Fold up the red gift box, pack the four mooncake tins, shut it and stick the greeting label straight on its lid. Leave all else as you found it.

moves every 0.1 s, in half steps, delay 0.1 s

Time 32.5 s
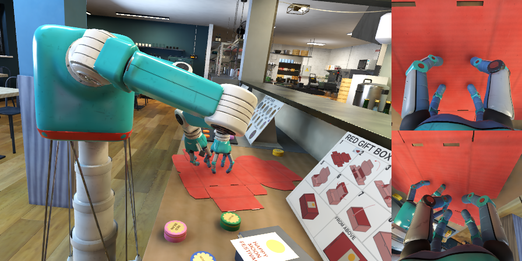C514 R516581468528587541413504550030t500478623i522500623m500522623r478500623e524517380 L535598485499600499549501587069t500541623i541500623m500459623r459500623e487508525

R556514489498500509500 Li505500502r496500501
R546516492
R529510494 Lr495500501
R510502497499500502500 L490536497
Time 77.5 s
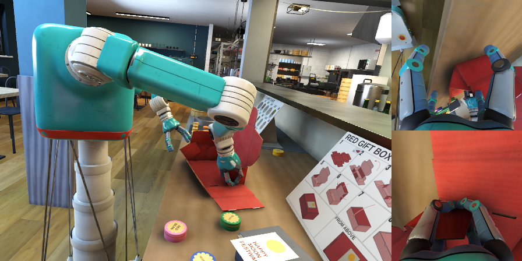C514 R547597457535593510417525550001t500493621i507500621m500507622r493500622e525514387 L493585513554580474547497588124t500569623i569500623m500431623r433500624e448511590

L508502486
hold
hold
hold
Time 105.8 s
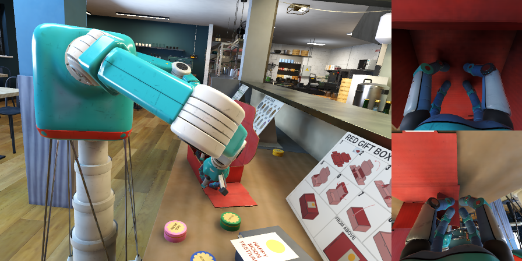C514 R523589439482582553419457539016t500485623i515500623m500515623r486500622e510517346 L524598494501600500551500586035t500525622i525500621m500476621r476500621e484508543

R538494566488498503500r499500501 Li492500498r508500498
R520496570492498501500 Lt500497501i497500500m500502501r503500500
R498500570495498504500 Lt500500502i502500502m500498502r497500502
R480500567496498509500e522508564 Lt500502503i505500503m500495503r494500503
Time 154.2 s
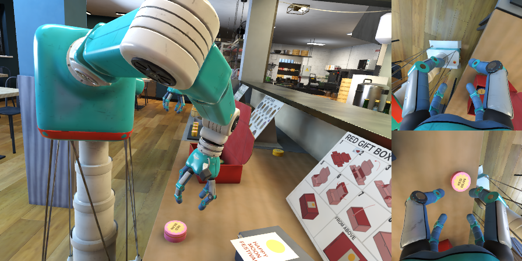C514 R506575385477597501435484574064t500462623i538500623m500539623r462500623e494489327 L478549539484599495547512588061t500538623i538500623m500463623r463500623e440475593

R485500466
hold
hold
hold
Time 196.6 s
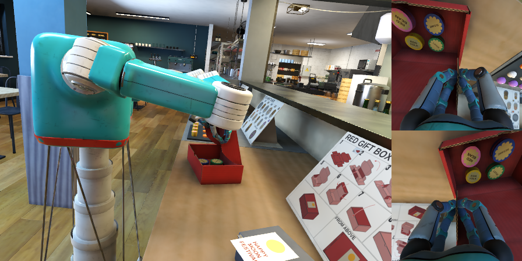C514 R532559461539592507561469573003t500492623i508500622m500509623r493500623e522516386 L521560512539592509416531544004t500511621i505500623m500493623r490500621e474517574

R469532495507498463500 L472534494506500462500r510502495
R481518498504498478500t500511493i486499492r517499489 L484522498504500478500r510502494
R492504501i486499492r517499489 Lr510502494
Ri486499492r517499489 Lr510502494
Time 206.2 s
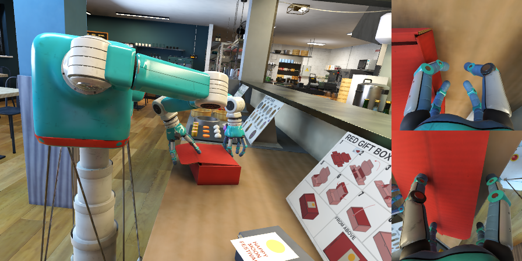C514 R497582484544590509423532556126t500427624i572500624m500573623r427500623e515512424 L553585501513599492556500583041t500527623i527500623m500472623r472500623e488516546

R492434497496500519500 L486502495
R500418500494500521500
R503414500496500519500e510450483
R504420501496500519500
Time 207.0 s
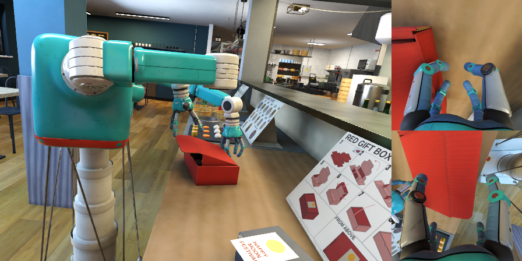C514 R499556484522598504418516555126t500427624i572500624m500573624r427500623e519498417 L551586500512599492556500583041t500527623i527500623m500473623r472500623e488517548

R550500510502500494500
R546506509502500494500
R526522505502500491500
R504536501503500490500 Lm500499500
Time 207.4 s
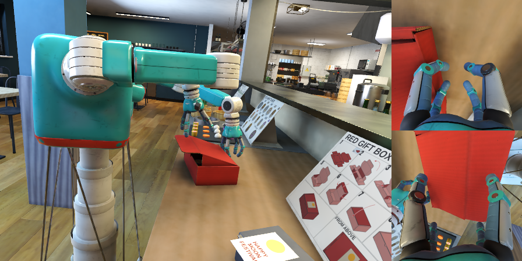C514 R509556486524597505418518555126t500427624i572500624m500573624r427500623e519498415 L551586500512599492556500583041t500527623i527500623m500472624r472500623e488517548

R491546498503500490500
R488550496501500488500
R482548497502500487500
R476546495502500487500m500499500
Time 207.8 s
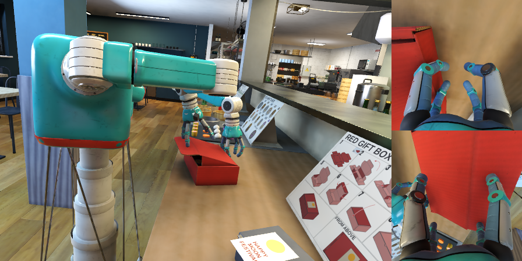C514 R510566486532594507420523555126t500427624i573500623m500573623r427500623e519503416 L551586500512599492556500583041t500527623i527500623m500473623r472500623e488517548

R479544494502500487500
R485542496504500485500
R494538498504500485500
R496534499502500487500
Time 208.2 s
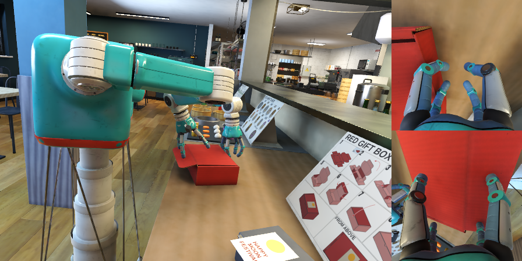C514 R506576486542590509423530556126t500427624i572500624m500572623r427500623e517508419 L551586500512599492556500583041t500527623i527500623m500472623r472500623e488517548

R484528495
R469520492 Lm500499499
R463512490500500497500i499500500m500499500
R462506491
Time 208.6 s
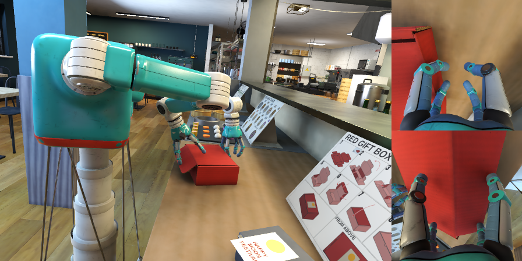C514 R502582485546588510424533556126t500427624i573500623m500574623r427500623e516512422 L551586500512599492556500583041t500527623i527500623m500473623r472500623e488517548

R476502495 Lm500498500
R491498498 Lm500498501
Lm500498501
Rt500501500
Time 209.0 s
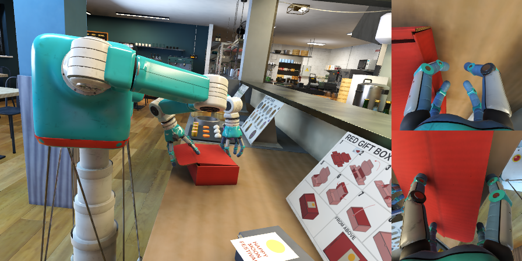C514 R497583484547588510425534556126t500427623i572500623m500573623r427500623e515514424 L551586500512599492556500583042t500527623i527500623m500472623r472500623e488517548

R500496500r501500500
R513486502501500496500
R526476505502500491500
R528466506501500488500
R525458506502500487500
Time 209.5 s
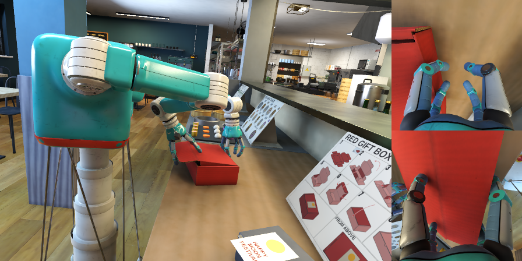C514 R500581484550586511426536556126t500428623i572500623m500573623r428500623e515512423 L551586500512599492556500583042t500527623i527500623m500472623r472500623e488517548

R531458505m500499501 Lm500498501
R540464507
R548478509499502504500m500497502
R554488511499502512500e510482480
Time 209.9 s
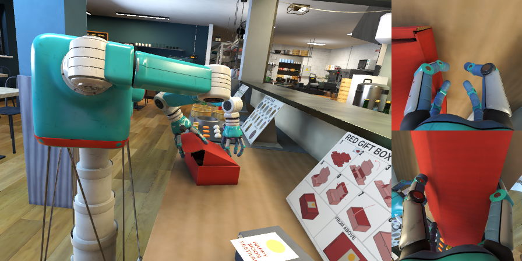C514 R506572486554583512427539556126t500428623i574500622m500576621r428500623e516506422 L551585500513599492556500583040t500527623i527500623m500474623r472500623e488517548

R556498509497502518500i497500502m500494503e510492477 Li502500501m500496501
R551508508495502524500m500493503
R539518504493502532500
R526520502493502537500t500506502m500493503r505500502 Li502500500m500495500
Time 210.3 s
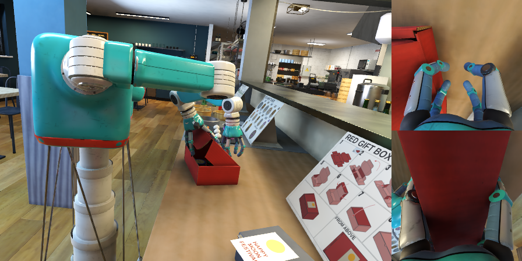C514 R516572488544589509423532556126t500423621i574500623m500575622r424500621e518504418 L551585500513599492556500583040t500527623i527500623m500474623r472500623e488517548

R513524500493502540500t500507503i497500501r507500503
R500526497493502542500t500510504i497500501m500494503r509500504 Li503500500
R489524494492502541500t500511505r510500505 Lm500494501
R481518496493502537500t500511505r511500505
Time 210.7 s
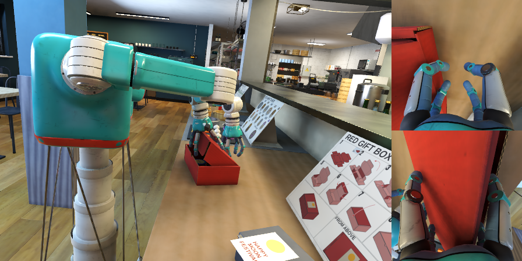C514 R519575488520598504417515555126t500422621i572500624m500572623r422500621e519508416 L551585500513599492556500583040t500527623i527500623m500474623r472500623e488517548

R479528494494502535500t500514506r513500506 Lm500494501
R480536493495502534500t500517507i500500499r516500507
R485534494494502528500t500519508m500495502r519500508 Lm500494501
Rt500521508m500494502r521500508
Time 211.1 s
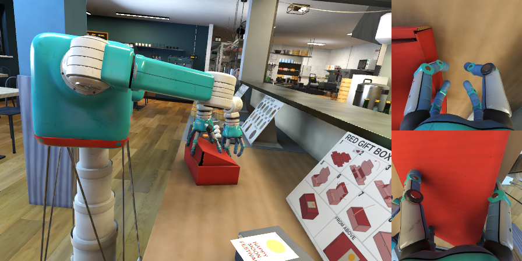C514 R516577488504600501416503554126t500419619i572500623m500574623r418500619e518511416 L551585500513599492556500583041t500527623i527500623m500473623r472500623e488517548

Rt500520506i500500501r521500507 Lm500494501
Rt500515504r517500505
Ri501500500
Rt500508502m500502499r510500503
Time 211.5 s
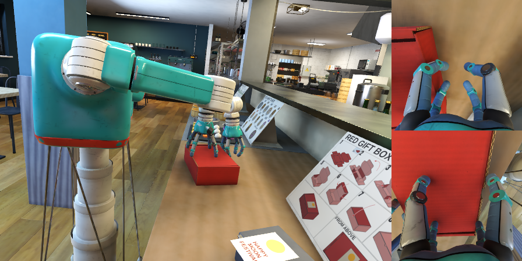C514 R515579488498600499416499554123t500432625i573500623m500569625r431500625e518513417 L551585500512599492556500583042t500527623i529500623m500472623r472500623e488517548

R494508495t500506500i497500500m500501499r508500501 L497498498t500497500i499500500m500499500r502500500
R491490486503500502500t500508498i489500500m500493498r509500499 L498480499t500489500i489500500m500510500r511500500
R490464473508498496500i488500500m500491499 L498454499t500488500i488500500m500512500r512500500
R496438455511494488500t500506498i489500499m500491499r506500498 L500430500t500488500i488500500m500513500r512500500
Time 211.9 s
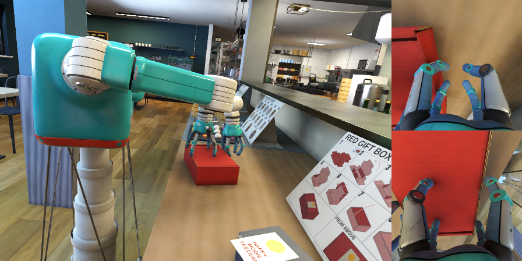C514 R515577486498600501416498554112t500439625i566500624m500565624r439500625e518513415 L551583500512599492556500583033t500521623i525500623m500475624r477500623e488516548

R501424438513488482500t500505499i490500499m500490499r508500498 L497420498500498500500t500494500i492500500r506500500
R514438424510480480500t500505500i489500500m500489500r509500499 L479420492498498503500t500496500i494500500m500506500r506500500
R528462411504474481500t500505500i488500500m500489500r511500500e511460401 L455426487495498506500t500498499i497500499m500503499r503500499e493460530
R536480405502468481500t500506500i488500500m500488500r512500500 L437432481492496507500t500493497i491500496m500509496r509500496e487466538
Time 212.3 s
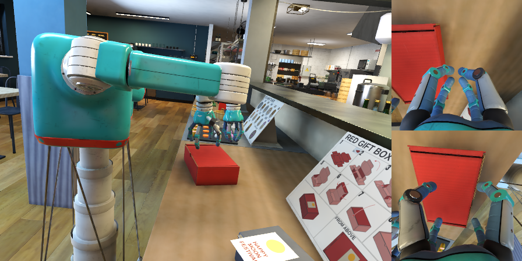C514 R517564471512599510410506544094t500446623i553500623m500553623r448500623e523504398 L548566499511599491555502583014t500512623i515500624m500485624r486500624e488508551

R540490403500466480500t500507500i488500500m500488500r512500500 L427438478491496508500t500499500i498500500m500502500r502500500e485472536
R543496402497466480500t500507500i488500500m500488500r512500500 L434446478491496508500t500501501e489476529
R543496402494466481500t500508500i488500500m500488500r512500500 L449458482492498507500
R543496402494466481500t500508500i488500500m500488500r512500500 L470476490
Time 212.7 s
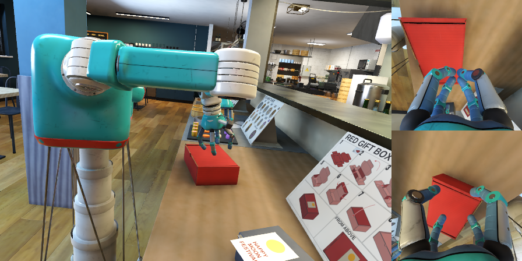C514 R527562450524596514404521520073t500454623i539500623m500540623r462500623e522498374 L534554494506599485552510585009t500511623i512500623m500488623r489500623e486501559

R542494404494466478500t500511500i488500500m500488500r511500500 L490488497499500502500
R542496404494468478500t500512500i495500500m500494500r505500500
R542496404493468480500t500512500i495500500m500495500r504500500
R538496401491466478500t500504499i493500498m500493498r507500498
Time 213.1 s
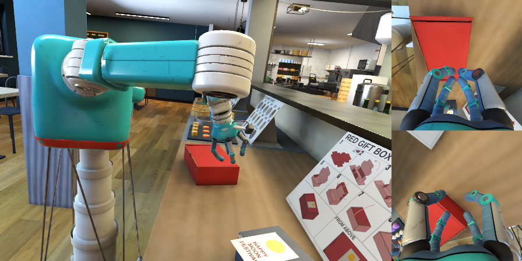C514 R537562429535592517407536494049t500466623i528500623m500528623r472500623e514495352 L532552494505599484552512585010t500511623i512500623m500488623r489500623e485500560

R531494398490466477500t500515494i475500489m500475489r525500489e432474417
R520494396488468476500t500503500i499500500m500498500r501500500e426472425
R512496394486468475500t500511497i489500496m500489496r511500496
R500496396486468475500t500497503i512500505m500512505r488500505
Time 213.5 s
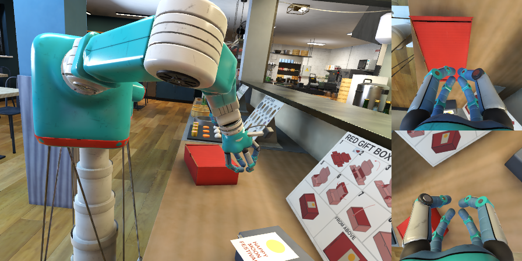C514 R544561406546587520419550469026t500477621i516500620m500516620r484500620e499490333 L532552494505599484552512584010t500511623i512500623m500488623r489500623e485499560

R490494396485468476500
R478494396485468476500
R468496396485470476500
R460496400485474476500
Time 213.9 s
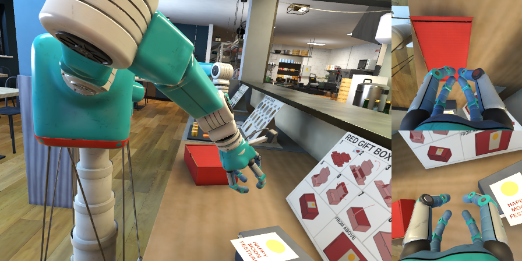C514 R542560383556579524440558445036t500475623i524500623m500524623r476500623e477484320 L532552494505599484552512584010t500511623i512500623m500488623r489500623e485500560

R454494404485476476500
R449494405484476478500
R448496406482476477500
R448496409483478480500
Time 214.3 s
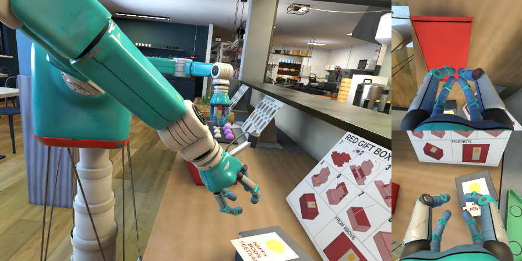C514 R532559361565572526463559429038t500474623i525500623m500525623r475500623e453476316 L532552494505599484552512584010t500511623i512500623m500488623r489500623e485500560

R452498414484478481500 L498498499
R472510437488482483500
R495524466491490488500
R519536492495496496500
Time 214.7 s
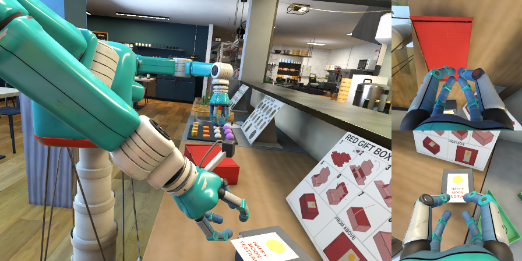C514 R525561346571565528482555419038t500474623i525500623m500525623r475500623e435477316 L531552494505599484552511584010t500511623i512500623m500488623r489500623e485500560

R532540507497498500500
R526528509
hold
hold
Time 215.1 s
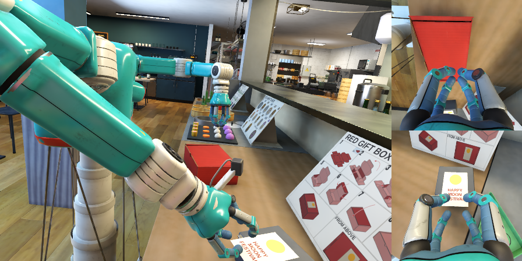C514 R530568346571565528483554417038t500474623i525500623m500525623r475500623e440485313 L532552494505599484552512584010t500511623i512500623m500488623r489500623e485500560

hold
R499508502
R499518502500502500500e518506499
R497520498497504500500e534488501
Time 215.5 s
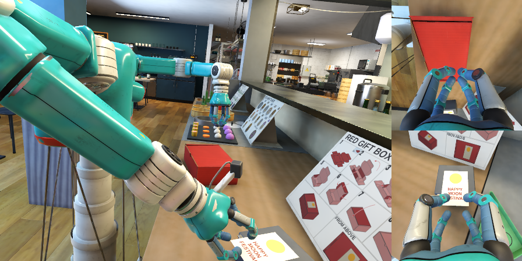C514 R530569346571565527483554417038t500474623i525500623m500525623r475500623e440486313 L532552494505599484552512584010t500511623i512500623m500488623r489500623e485500560

R498520503e552476504
R498518509503502500500e545486503
R501518508503502500500e536494502
R507526508500504500500e560496507
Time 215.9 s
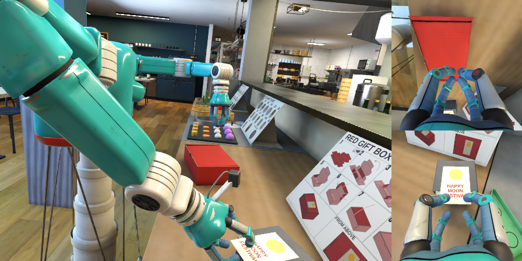C514 R530574347572564526482554418038t500474623i525500623m500525623r475500623e449483313 L532552494505599484552512584010t500511623i512500623m500488623r489500623e485500560

R518532513e583496512
R528524516500502500500
R533508512
R522500507
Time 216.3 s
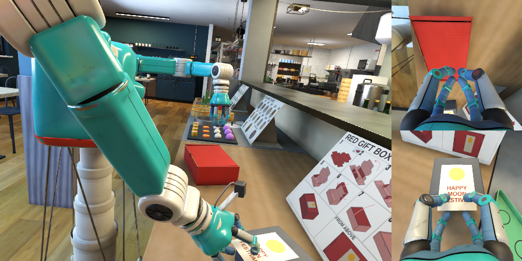C514 R535580350572564525480554418038t500474623i525500623m500525623r475500623e463483316 L532552494505599484552512584010t500511623i512500623m500488623r489500623e485499560

hold
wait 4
R497498500
hold
hold
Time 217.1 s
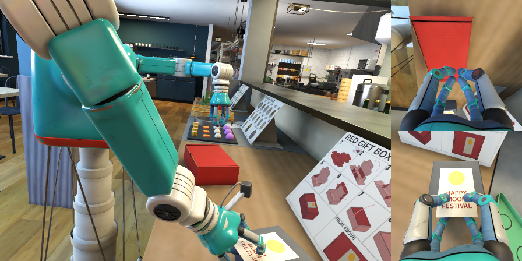C514 R537580351572564525480554418038t500474623i525500623m500525623r475500623e467483316 L532552494505599484552512584010t500511623i512500623m500488623r489500623e485499560

hold
R496494499t500506500i495500500m500495500r505500500
R494490498
R494488498t500506500i495500500m500494500r505500500
R496488499t500506500i495500500m500494500r506500500
